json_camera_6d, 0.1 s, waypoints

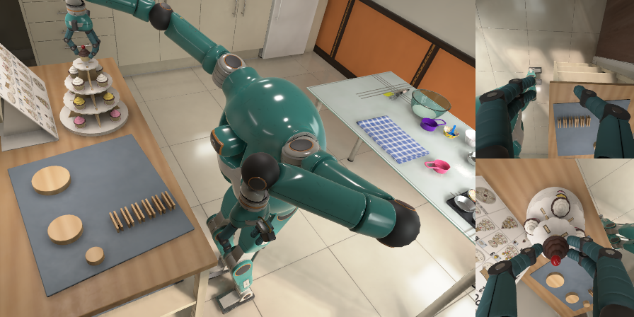R -567 -393 1297, -14 72 68, 99 12 7, 36, tips 0 -27 145, 12 26 146, -12 26 146. L 11 194 817, -13 72 68, -88 23 -42, 60, tips 0 39 145, 12 -38 147, -12 -38 146. Base. Camera 981, 13 -72 -69
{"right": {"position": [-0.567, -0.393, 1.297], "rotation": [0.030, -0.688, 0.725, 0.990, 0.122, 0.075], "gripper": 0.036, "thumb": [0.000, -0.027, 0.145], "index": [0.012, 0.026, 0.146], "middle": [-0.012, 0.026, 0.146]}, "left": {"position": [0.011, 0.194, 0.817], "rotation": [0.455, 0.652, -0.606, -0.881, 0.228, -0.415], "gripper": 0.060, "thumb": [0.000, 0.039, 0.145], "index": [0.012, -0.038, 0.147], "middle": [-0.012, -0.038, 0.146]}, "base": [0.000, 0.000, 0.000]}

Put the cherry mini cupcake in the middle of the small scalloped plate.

{"right": {"position": [-0.570, -0.386, 1.301], "rotation": [0.039, -0.687, 0.726, 0.989, 0.128, 0.068], "gripper": 0.022, "thumb": [0.000, -0.025, 0.144], "index": [0.012, 0.025, 0.146], "middle": [-0.012, 0.025, 0.146]}, "left": {"position": [0.011, 0.192, 0.817], "rotation": [0.454, 0.652, -0.606, -0.881, 0.228, -0.415], "gripper": 0.060, "thumb": [0.000, 0.039, 0.145], "index": [0.012, -0.038, 0.147], "middle": [-0.012, -0.038, 0.147]}, "base": [0.000, 0.000, 0.000]}
